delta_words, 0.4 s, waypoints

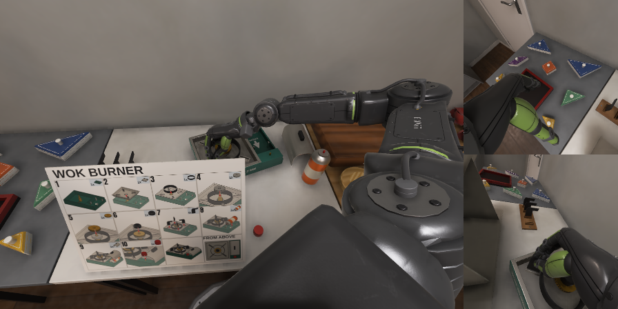R -57 506 401, -27 92 -27, -89 -13 43, 0, tips 15 42 124, 23 55 125, 6 54 125, -10 42 56, -22 42 51. L -614 293 208, 35 91 21, 88 -25 -40, 96, tips 15 12 123, 21 -106 124, 4 -106 125, -13 -107 122, -28 -104 102. Base. Head -36 51. Camera 615, 0 78 63, 100 0 0

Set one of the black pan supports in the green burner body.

R left 1 down 13 away 1 cw 3t508544470i495475486m499476484r500500500l501499501 L left 1t500500500 B500500500
